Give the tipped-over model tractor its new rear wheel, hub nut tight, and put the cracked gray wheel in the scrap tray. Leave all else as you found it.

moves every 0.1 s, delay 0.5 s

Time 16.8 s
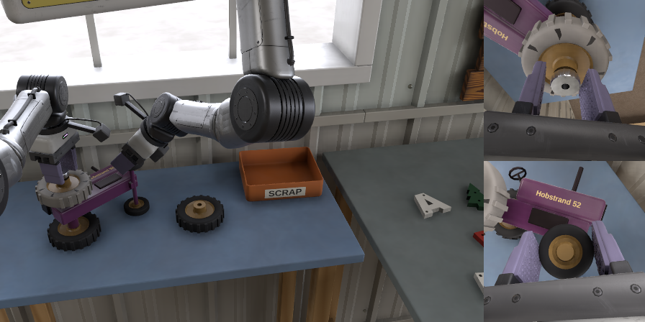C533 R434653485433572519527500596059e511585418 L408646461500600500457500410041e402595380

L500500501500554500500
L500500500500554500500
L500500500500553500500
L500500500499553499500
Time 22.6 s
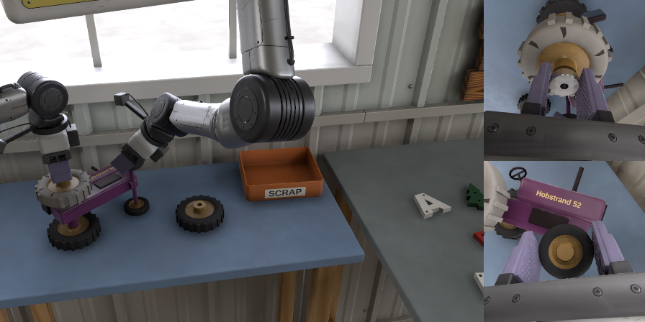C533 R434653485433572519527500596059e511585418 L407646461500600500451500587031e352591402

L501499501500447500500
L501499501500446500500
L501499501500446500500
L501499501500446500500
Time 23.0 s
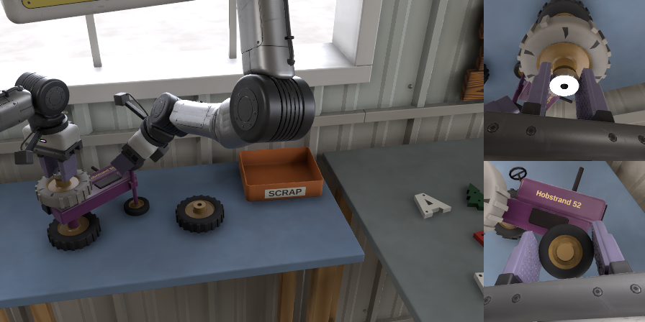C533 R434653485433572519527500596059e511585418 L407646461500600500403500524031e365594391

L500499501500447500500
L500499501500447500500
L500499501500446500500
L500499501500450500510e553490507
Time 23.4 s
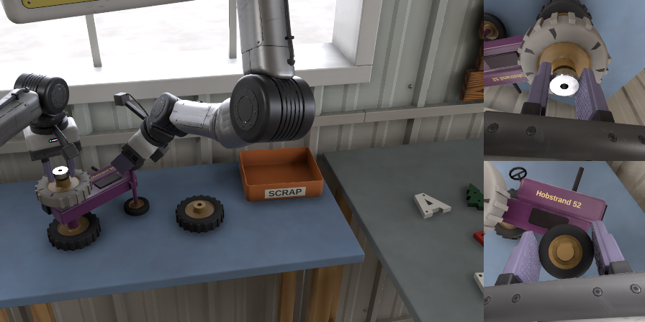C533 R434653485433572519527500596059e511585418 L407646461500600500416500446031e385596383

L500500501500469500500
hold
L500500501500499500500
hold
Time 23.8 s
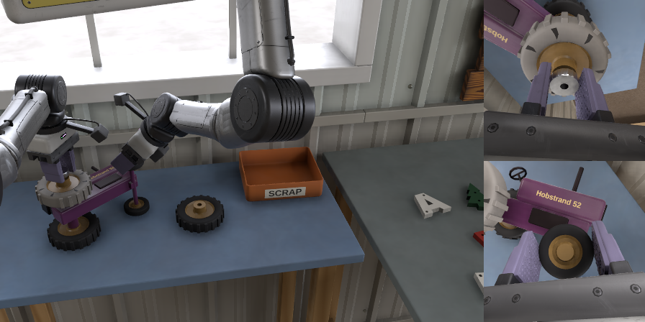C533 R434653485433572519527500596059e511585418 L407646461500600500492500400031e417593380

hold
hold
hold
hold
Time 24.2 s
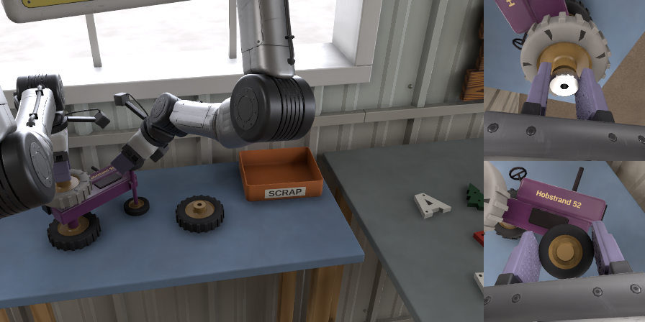C533 R434653485433572519527500596059e511585418 L407646461500600500529500404035e425591382

L500499500500523500500
L500499501500545500500e451510493
L499500501500553501500
L500500500500554500500
L500500500500554499500e441505504
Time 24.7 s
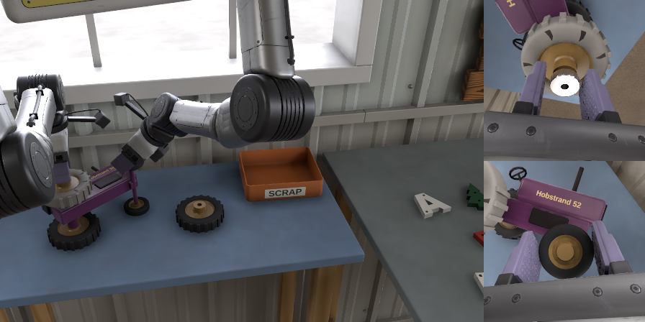C533 R434653485433572519527500596059e511585418 L407646461500600500529500404041e425591382

L499500500500554500500
L500500500500554500500
L501500500500553499500
L500500501500553499500
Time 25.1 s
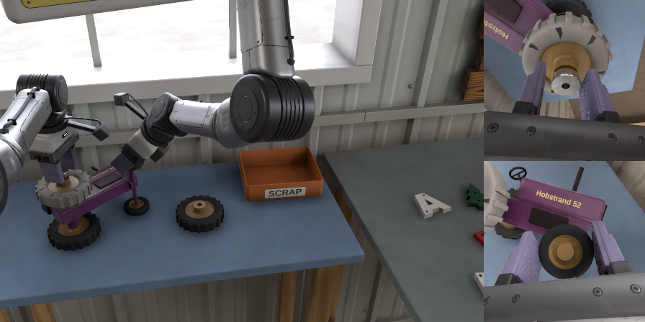C533 R434653485433572519527500596059e511585418 L408646461499600500467500406041e408595380

L499500501500554500500
L500500501500554500500
L500500500500554500500
L500500500499553500500
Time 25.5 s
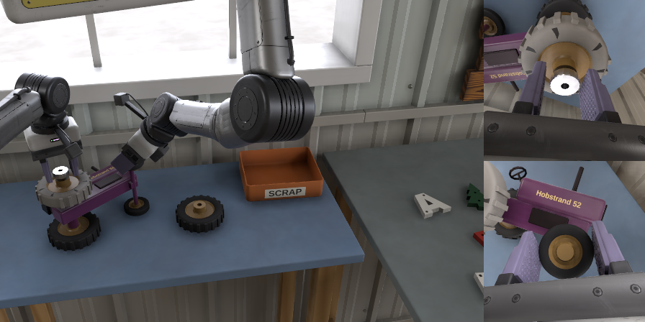C533 R434653485433572519527500596059e511585418 L408646461500600500405500469041e379596385

L500500500499553500500
L500500501500553499500
L500500501500554499500
L500500501500554500500
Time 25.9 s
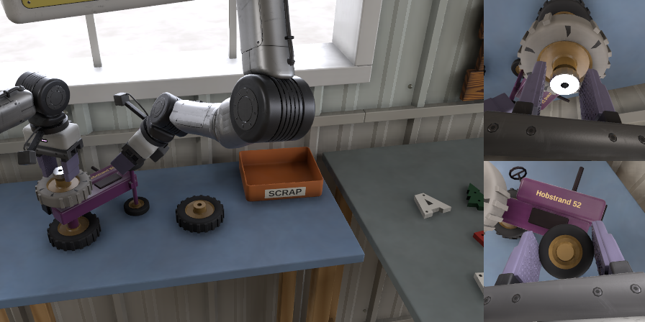C533 R434653485433572519527500596059e511585418 L407646461500600501412499548041e361593394

L500500500500553500500
L500500500500553500500
L500500501500554500500
L500500500499554500500
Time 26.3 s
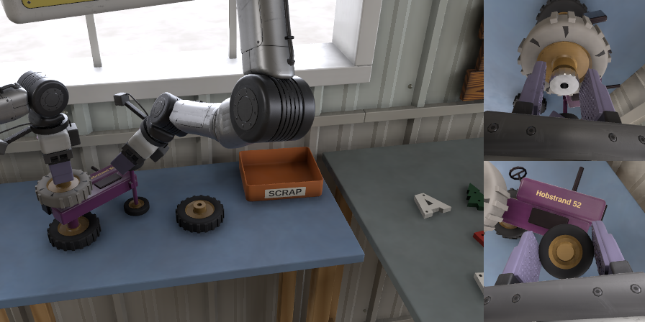C533 R434653485433572519527500596059e511585418 L407646461500600500475500597041e349590405

L500499500500553500500
L500499500500553500500
L500500501500554500500
L500500501499554500500
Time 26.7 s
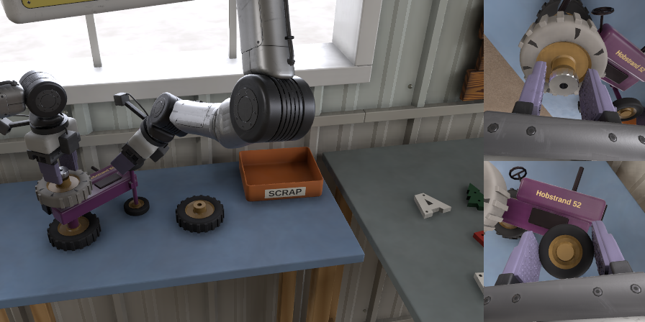C533 R434653485433572519527500596059e511585418 L408646461500600500553500585041e340585417

L500500501499553500500
L500500500500553500500
L500500500500554499500
L500499500500554499500
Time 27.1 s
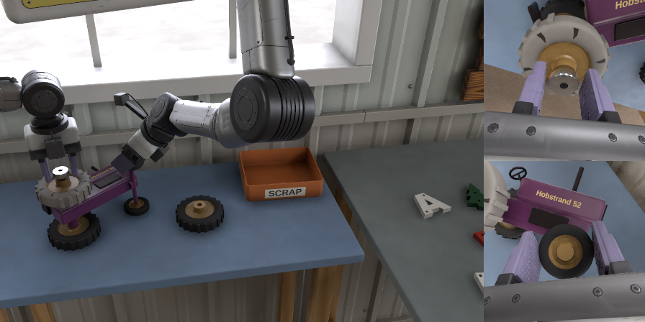C533 R434653485433572519527500596059e511585418 L407646461500600500598500520041e335580430

L500499501500554500500
L500500501500553500500
L500500501500550500500
L499500500499531501500
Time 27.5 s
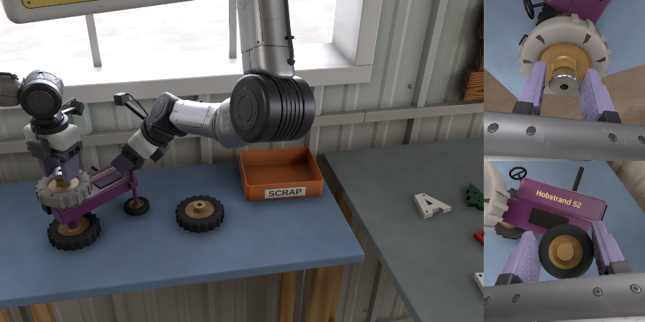C533 R434653485433572519527500596059e511585418 L408646461500600500582500442041e332573444

hold
L500500500500501500500
L500500500500500500460
hold
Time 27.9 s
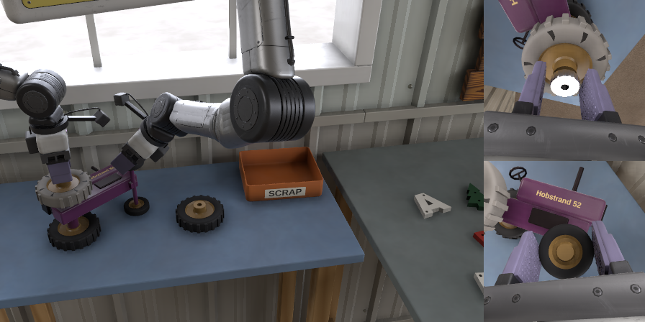C533 R434653485433572519527500596059e511585418 L407646461500600501516501401041e333565461

hold
hold
hold
hold
hold
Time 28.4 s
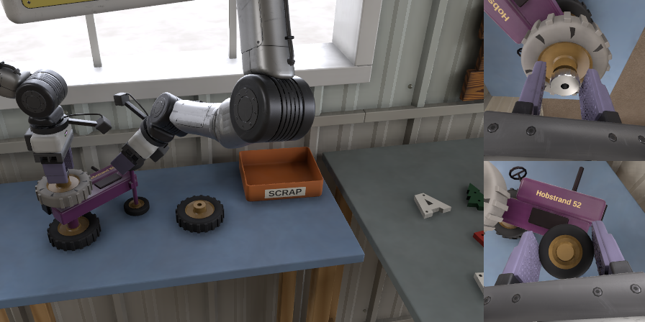C533 R434653485433572519527500596059e511585418 L407646461500600500506500400041e334564463

hold
L500499501500477500500
L500499501500454500500e492518464
L501500500501446500500
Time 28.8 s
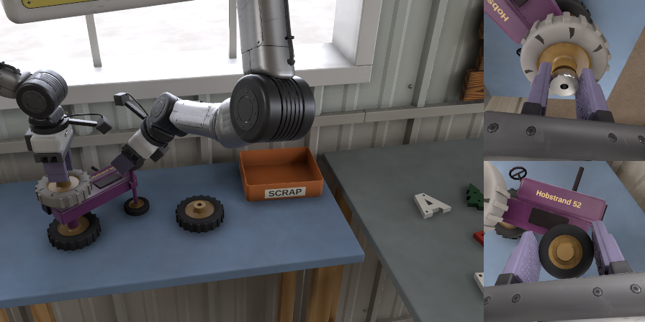C533 R434653485433572519527500596059e511585418 L407646461500600500506500400031e334564463

L501500500501446500500
R499500501500500500500 L500499501500447499500
L500499501500447500500
L500500501500447500500
L501500500501446500500
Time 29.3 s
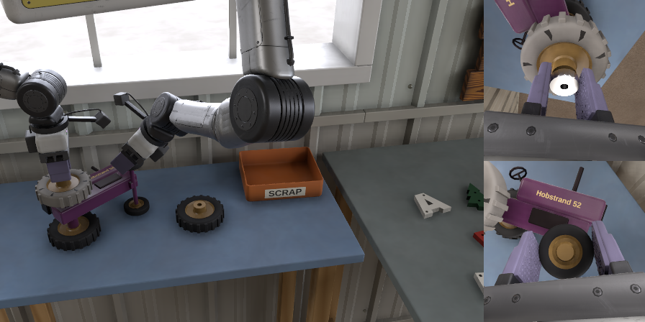C533 R434653485433572519527500596059e511586418 L407646461500600499549500413030e332570451

L501500500501446500500
L501499501500446500500
L501499501500446500500
L501499501500447500500
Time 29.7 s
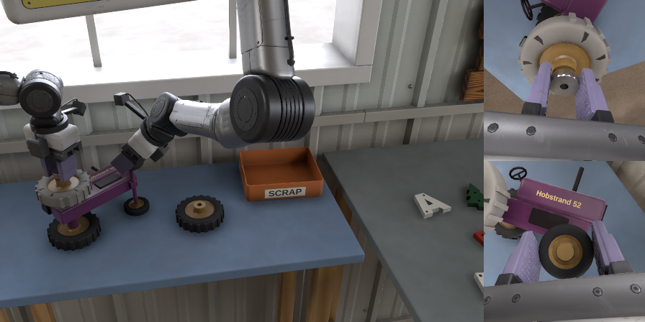C533 R434653485433572519527500596059e511586418 L407646461500600499594500465030e333575440

L501500500500447500500
L501499500501446500500
L501500501501446500500
L501500501500446500500
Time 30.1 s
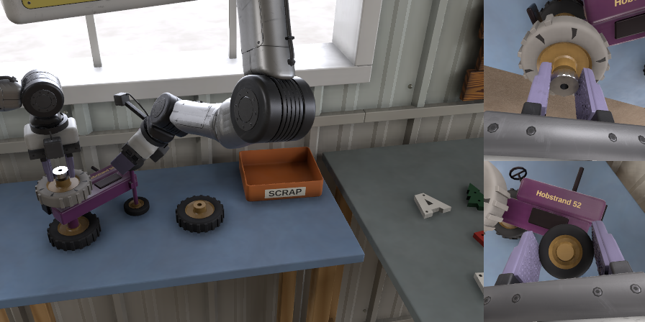C533 R434653485433572519527500596059e511586418 L407646461500600500585500553030e337583423

L501500501500446500500
L501500501501446500500
L501500501501447500500
L501499501500447500500
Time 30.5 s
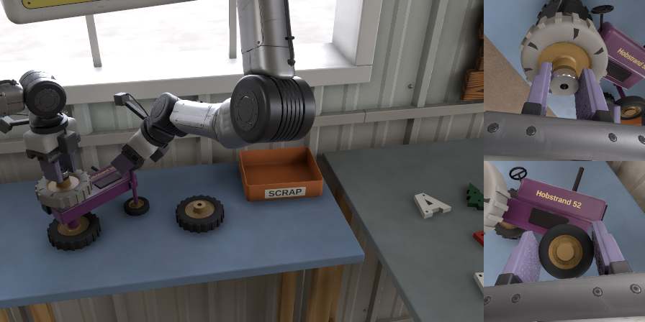C533 R434653485433572519527500596059e511586419 L407646461500600500519500598030e344587411

L501499501501446500500
L501499501501446500500
L501499501500446500500
L501499501500447500500
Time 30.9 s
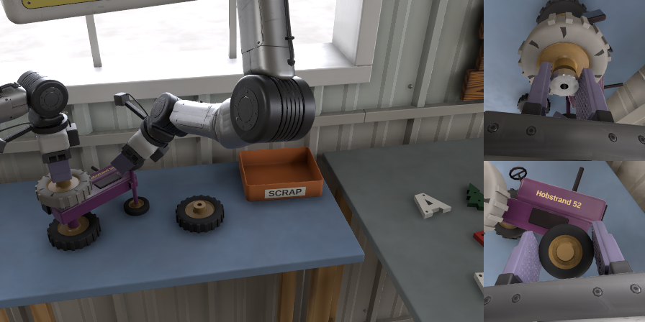C533 R434653485433572519527500596059e511586418 L407646461500600500451500587030e351591402

L501499501501447500500
L500499501500446500500
L500499501500446500500
L500500501500447500500
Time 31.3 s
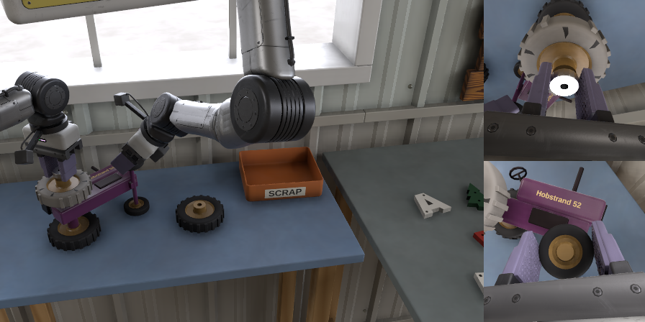C533 R434653485433572519527500596059e511586418 L407646461500600500403500524030e365594391

L500500501500447500500
L500499501500446500500
L500500501500446500500
L500500501500450500511e553490506
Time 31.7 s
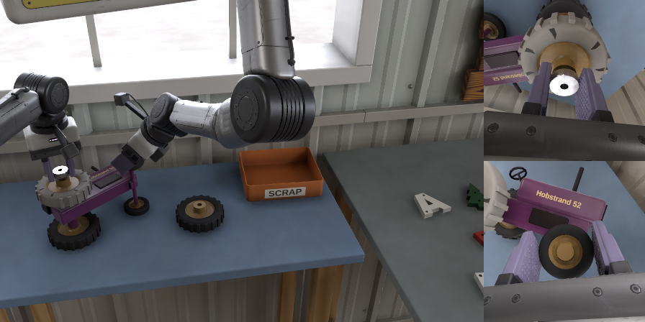C533 R434653485433572519527500596059e511586418 L407646461500600500422500437030e390596381

L500500501500469500500
hold
L500499500500499500500
hold
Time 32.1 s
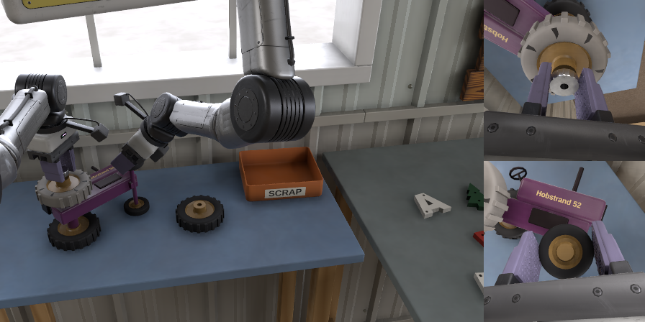C533 R434653485433572519527500596059e511586418 L407646461500600500492500400030e416593380

L500500501
hold
hold
hold
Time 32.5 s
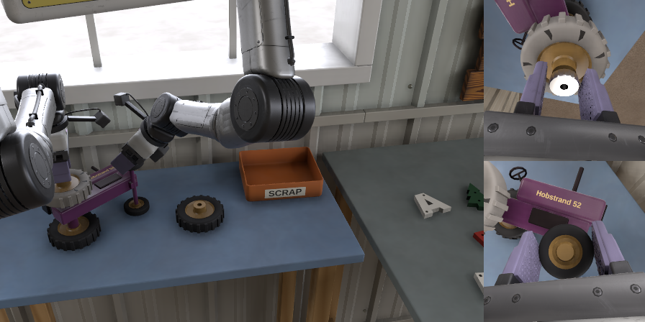C533 R434653485433572519527500596059e511585418 L407646461500600500530500404041e424592382

L500500501500523500500
L500499501500545500500
L498499500500554500500e440509495
L500500500500554500500
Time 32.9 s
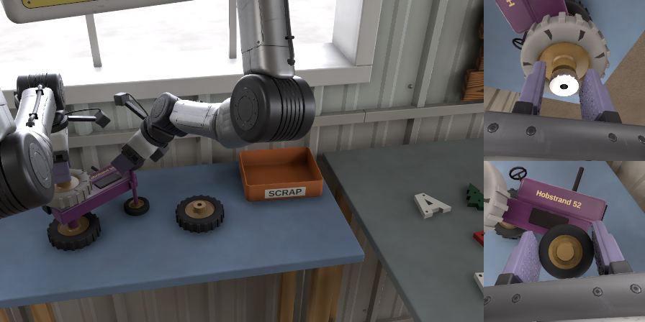C533 R434653485433572519527500596059e511585418 L407646461500600500529500404041e424592382

L499501500500554500500
L500500500500554500500
L499500500500554499500e445501513
L500500501500553499500
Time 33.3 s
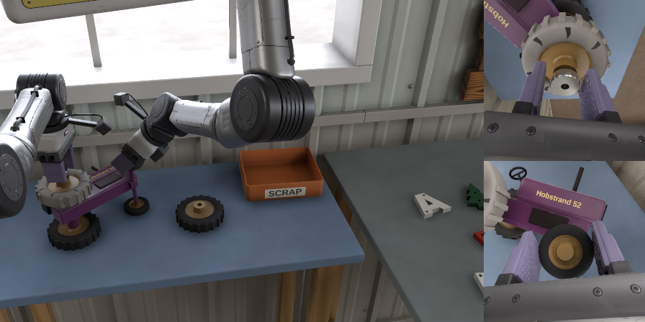C533 R434653485433572519527500596059e511585419 L408646461500600500476500403041e408595380

L499500501500553500500
L500500500500554500500
L499500500500554500500
L500500501500553500500
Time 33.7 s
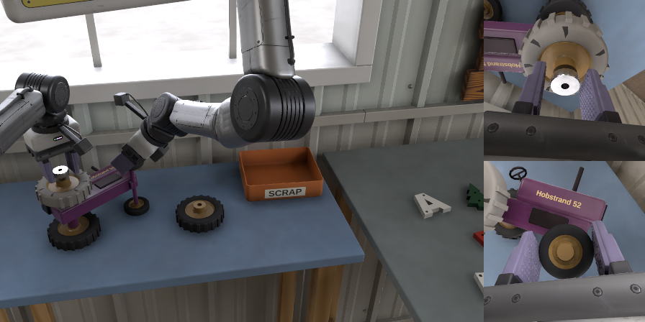C533 R434653485433572519527500596059e511585419 L408646461500600500413500451041e384596383

L500500501499553500500
L500500500499554500500
L499500500500554499500
L500500501500553499500
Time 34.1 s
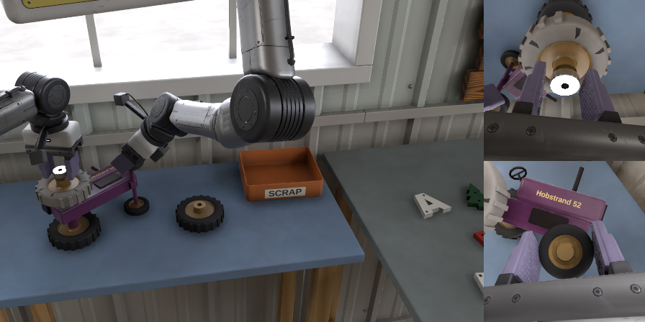C533 R434653485433572519527500596059e511585419 L407646461499600500404499529041e365594391

L500499501500553500500
L500499500500553500500
L499500500500554500500
L500500501500554500500
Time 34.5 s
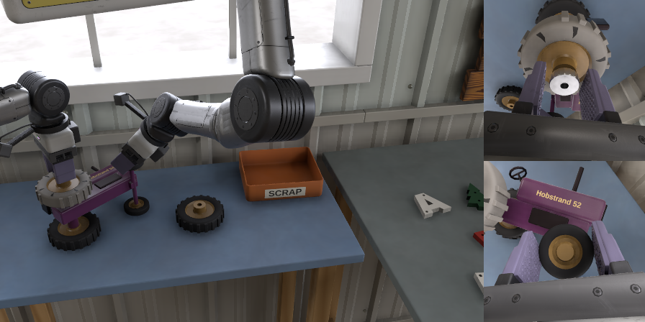C533 R434653485433572519527500596059e511585419 L407646461500600500456500590041e351590402

L499500501499554500500
L499500500499553500500
L500500500500553500500
L500499500500554500500
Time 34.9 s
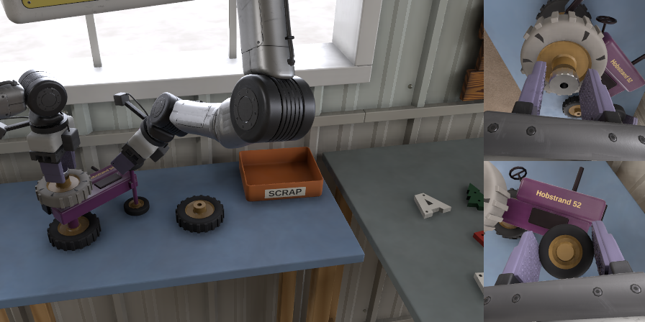C533 R434653485433572519527500596059e511585419 L407646461500600501534499594041e342586414

L500499501500554500500
L500500501500553500500
L500500500499553500500
L500500500499554500500
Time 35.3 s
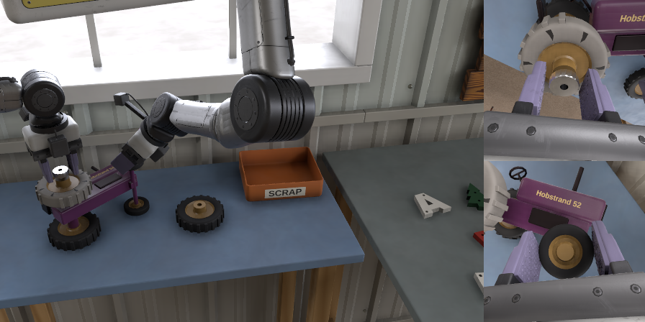C533 R434653485433572519527500596059e511585419 L407646461500600500592500539041e336581426

L500500501500554499500
L499500501500554500500
L499499500500553500500
L500499500500550500500
